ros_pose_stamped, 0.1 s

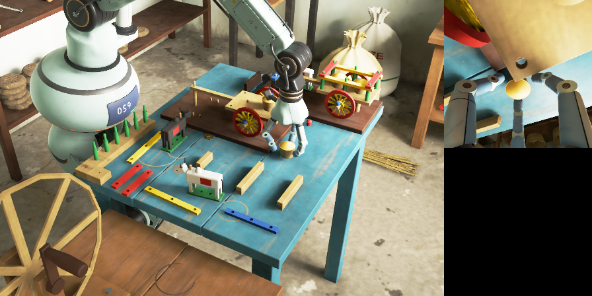R 582 17 28, 1 0 -100, 83 56 1, 54, tips 0 -35 146, 30 17 147, -30 18 146. Base. Camera 1020 -1065 849, -41 70 -58, 86 51 -1
pose: {position: {x: 0.5824, y: 0.0166, z: 0.0283}, orientation: {x: 0.468, y: 0.884, z: 0.003, w: 0.002}}
gripper: {position: 0.0539}
thumb: {thumb_x: 0.0000, thumb_y: -0.0351, thumb_z: 0.1464}
index: {index_x: 0.0303, index_y: 0.0175, index_z: 0.1466}
middle: {middle_x: -0.0299, middle_y: 0.0178, middle_z: 0.1463}
base: {forward: 0.0000, left: 0.0000, turn_left: 0.000}

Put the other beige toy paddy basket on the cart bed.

pose: {position: {x: 0.5823, y: 0.0166, z: 0.0287}, orientation: {x: 0.468, y: 0.884, z: 0.004, w: 0.003}}
gripper: {position: 0.0518}
thumb: {thumb_x: 0.0000, thumb_y: -0.0326, thumb_z: 0.1464}
index: {index_x: 0.0282, index_y: 0.0165, index_z: 0.1466}
middle: {middle_x: -0.0280, middle_y: 0.0163, middle_z: 0.1463}
